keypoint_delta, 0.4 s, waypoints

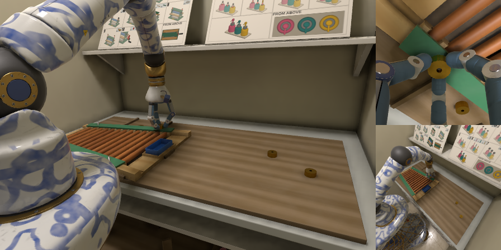R -119 290 869, -1 100 0, -100 -1 7, 21, tips 0 -17 146, 17 8 146, -16 10 146. Base. Camera 1147, -2 32 95, 100 5 0

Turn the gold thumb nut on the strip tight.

R500499501472499479527500519t500507497i492499497m508495496 B500500500
